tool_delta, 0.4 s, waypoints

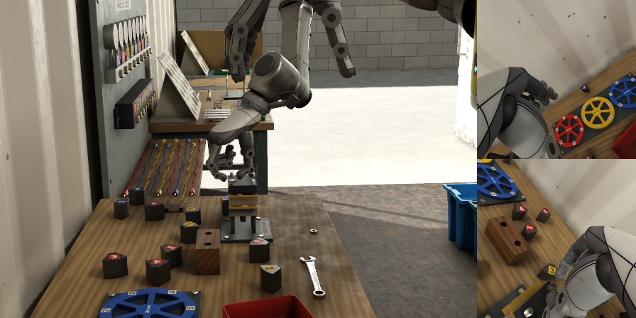R -21 369 1264, 0 100 1, -91 0 -41, 9, tips 17 32 123, 18 69 124, 7 47 80, -11 43 71. L 60 83 730, 0 100 0, 100 0 2, 104, tips 9 10 133, 25 -112 135, 6 -113 135, -11 -113 131. Base. Camera 1349, 0 25 97, 100 2 0

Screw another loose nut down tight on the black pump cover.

R500501499499501392501t500500500i500500500m500500500r500500500 L499500500500500500500 B500500500
